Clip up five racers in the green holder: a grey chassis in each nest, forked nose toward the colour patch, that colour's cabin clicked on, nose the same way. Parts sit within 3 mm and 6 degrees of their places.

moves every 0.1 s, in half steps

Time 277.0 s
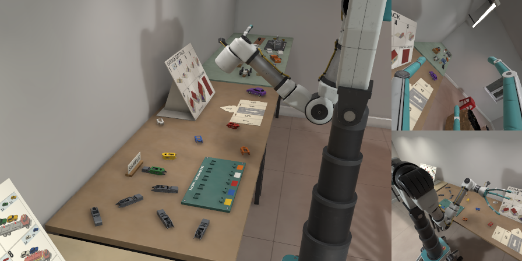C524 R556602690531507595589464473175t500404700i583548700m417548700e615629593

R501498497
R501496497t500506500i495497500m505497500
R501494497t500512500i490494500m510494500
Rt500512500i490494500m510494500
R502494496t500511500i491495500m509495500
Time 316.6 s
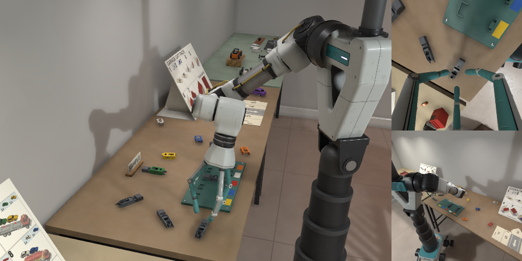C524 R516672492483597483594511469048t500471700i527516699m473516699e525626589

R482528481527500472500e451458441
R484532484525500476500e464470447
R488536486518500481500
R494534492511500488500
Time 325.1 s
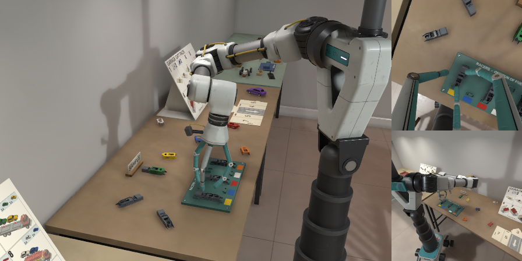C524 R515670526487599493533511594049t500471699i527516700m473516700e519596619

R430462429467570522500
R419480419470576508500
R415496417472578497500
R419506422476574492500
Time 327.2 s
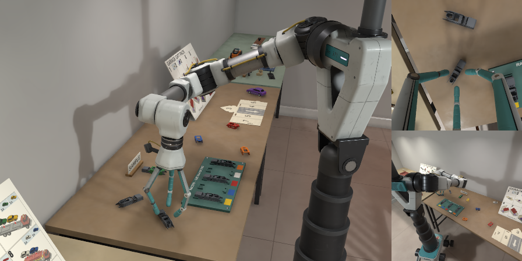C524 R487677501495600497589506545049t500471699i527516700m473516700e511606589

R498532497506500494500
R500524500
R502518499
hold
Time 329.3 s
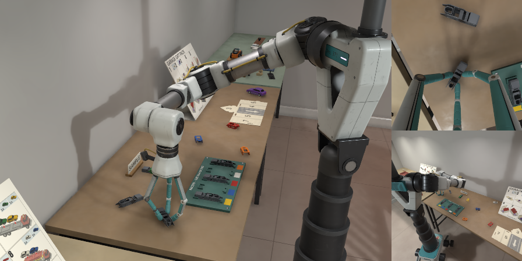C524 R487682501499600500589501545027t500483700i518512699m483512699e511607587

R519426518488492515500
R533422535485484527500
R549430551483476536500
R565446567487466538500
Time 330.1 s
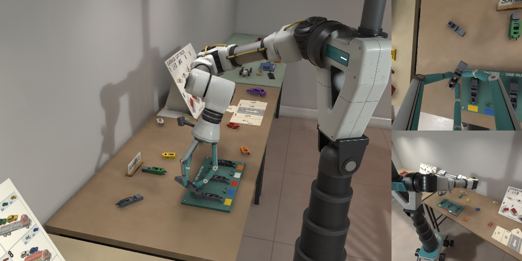C524 R504665523472595485559529575027t500483700i518512699m483512699e520598619

R596506611522434493500
R585522602513438477500
R572536589502446463500
R549546566494460463500
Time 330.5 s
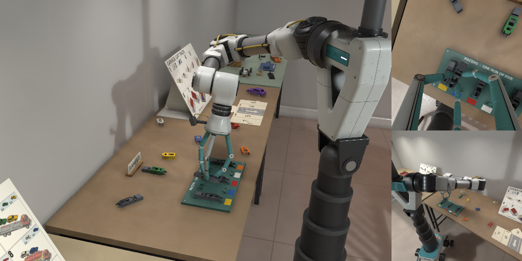C524 R519670540490598484533518593027t500483700i518512699m483512699e532590637

R529550543490476471500
R516542520492488481500
R507528507
hold
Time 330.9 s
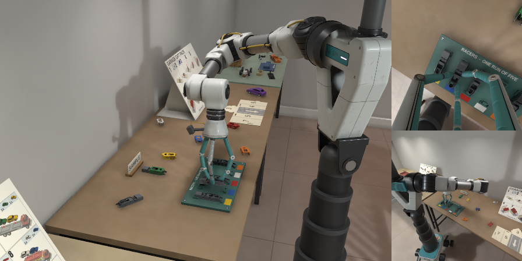C524 R522676543502598480527519594027t500483700i518512699m483512699e539589643

hold
hold
hold
R503504501
R503510501499498503500
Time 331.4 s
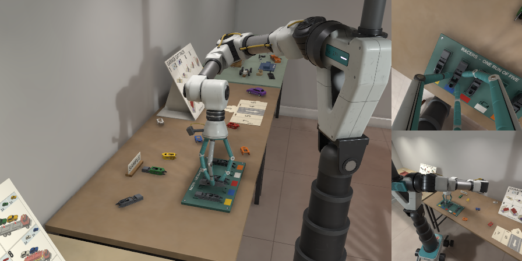C524 R522677543502598480527519594027t500483700i518512699m483512699e539590643

R504514502
R503512501498500501500
R499506503500504500500
R497502502500506500500
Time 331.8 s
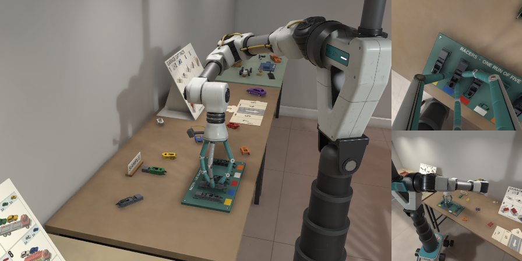C524 R522679544502598479528519594027t500483700i518512699m483512699e540590643

R498500501503506501500
R501502497504502502500
R502504496504500507500
R505506497505500511500
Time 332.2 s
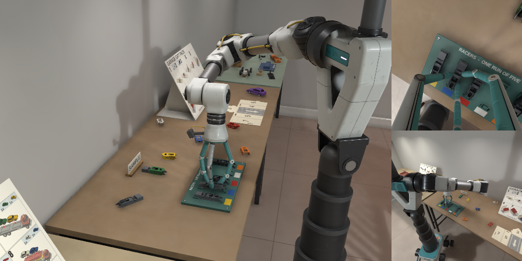C524 R522680544500598481529518594027t500483700i518511699m483512699e539591643

R505506497505498511500
R506502498
R503500498505496504500
R503498498510494501500
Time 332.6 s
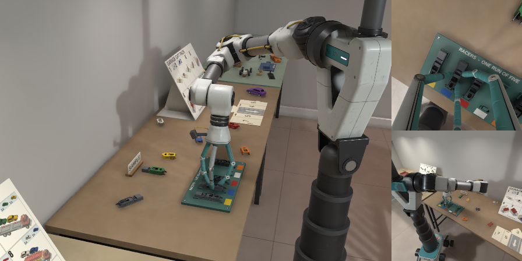C524 R522681544496599484527517595027t500483700i518511699m483512699e539592642

R503500493518496498500e465508466
R501500490524498493500
R501500490524500493500
R501500490520500494500
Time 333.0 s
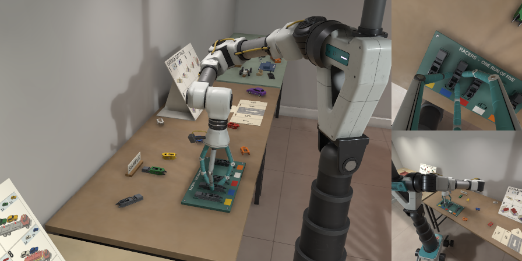C524 R522681544499600496526504597027t500483700i518511699m483512699e531594635

hold
R502498496
R503498498503500501500
hold
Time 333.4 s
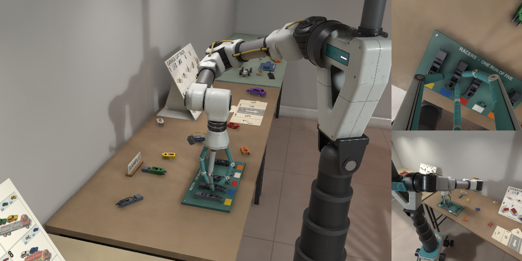C524 R522681544500600499526501597027t500483700i518511699m483512699e529595631

hold
hold
Rt500486499i513507500m487507500
Rt500488498i515509499m485509499
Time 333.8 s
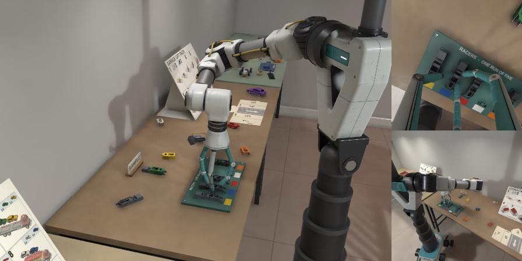C524 R522681544500600500526500597039t500477699i524514699m477514699e528595631

Rt500488498i515509499m485509499
R502498499t500492500i504503500m496503500
Rt500498502i497497501m503497501
Rt500502502i494496501m505496501
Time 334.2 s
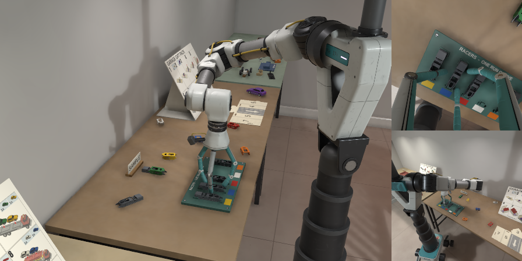C524 R522681544500600500525500597056t500467699i530518699m471518699e528595631

hold
Rm501498500
Rt500501500
Rm500499500
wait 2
R502484499
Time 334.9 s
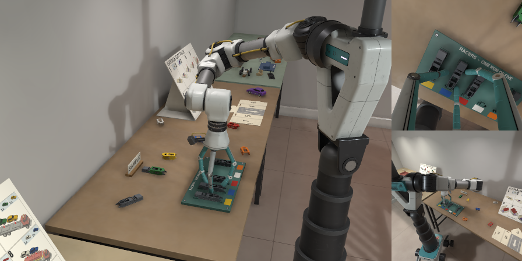C524 R522681544500600500526500597049t500471700i527516699m473516700e528595631

R499466498498504504500
R483440492494520516500
R464422486486540529500
R442426479480564535500
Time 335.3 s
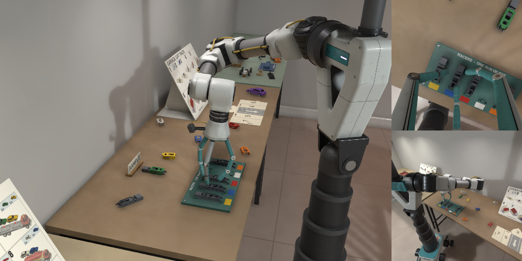C524 R518672542489599496538508592049t500471700i527516699m473516700e529592633

R426442473473584535500
R414464469469598526500
R407478466467604515500
R403486467466606503500e489518481
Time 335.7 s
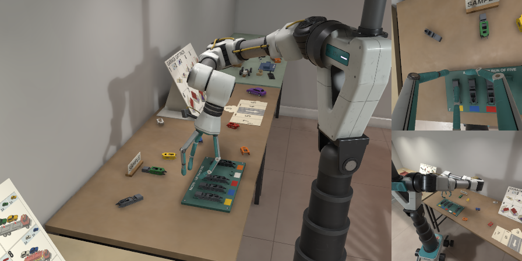C524 R502666537472595490578529555049t500471700i527516699m473516700e529593632

R403492467464606497500
R403494467465606495500
R403498467464606493500
R403500467466604492500
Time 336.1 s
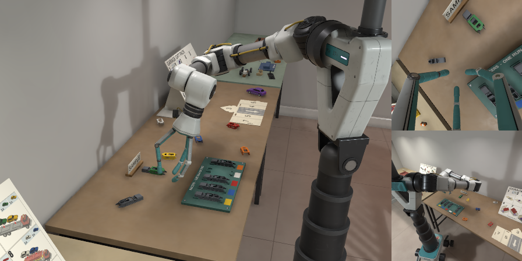C524 R487665532469595490595531502049t500471700i527516699m473516700e526598626

R403502467464604490500
R404506465466600489500
R408510468468594492500
R422516473473580496500e488528460
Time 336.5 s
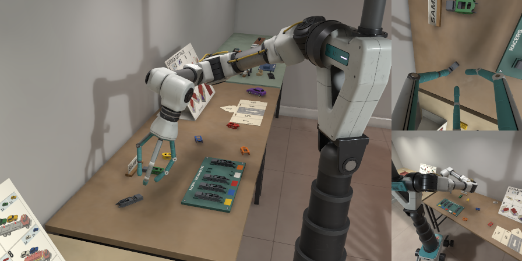C524 R468666526469595489576518438049t500471700i527516699m473516700e523604617

R439520478477560498500
R461518485485538503500
R480514492492518503500
hold
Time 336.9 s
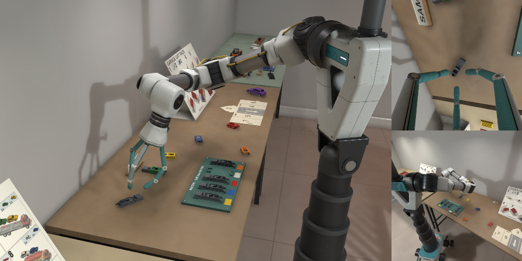C524 R462670524467594489561512422049t500471700i527516699m473516700e522608613

hold
hold
hold
R501502497502500496500
R495504496503500491500
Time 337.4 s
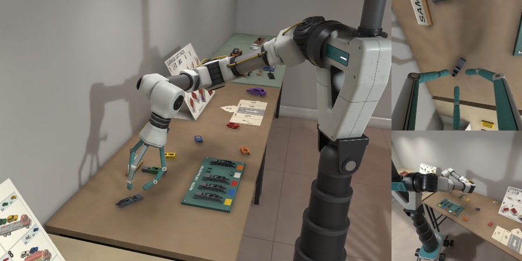C524 R461670524466593489561513422049t500471700i527516699m473516700e522608613

R487512495507500481500
R481518493510500472500
R477522491512500463500
R476526490514500459500
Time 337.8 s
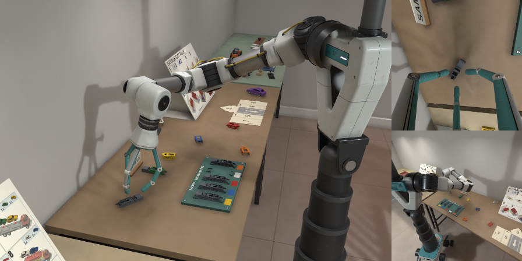C524 R459674523481598493562507422049t500471700i527516699m473516700e517608605

R479530490513500465500
R484536491510500472500
R492536496507500481500
R496532498
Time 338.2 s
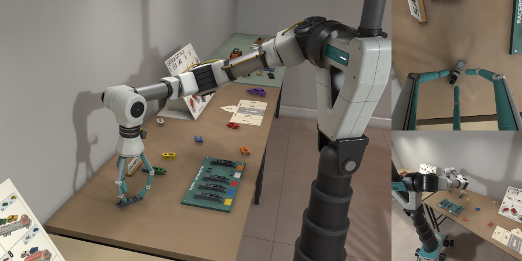C524 R457680522499600500563500422049t500471700i527516699m473516700e513607593

R500524500
R502516499
R502508499
hold
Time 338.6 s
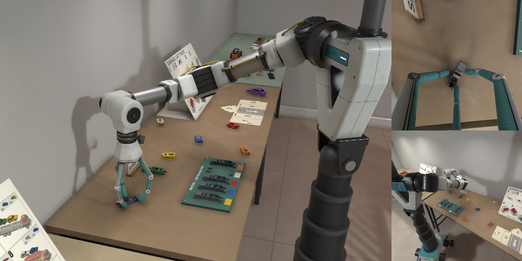C524 R457683522501600500563500422049t500471700i527516699m473516700e513608592

hold
hold
Rt500514500i492495500m508496500
hold
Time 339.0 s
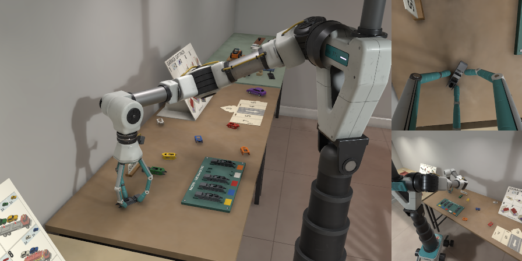C524 R457684522500600500563500422044t500475700i525515699m474515700e513608592

hold
Rt500505499i497498500m503497500
Rt500507498i496496500m505495499
Rt500509498i494494500m506494499
Rt500511497i493493499m507492498
Rt500513497i493492499m507491498
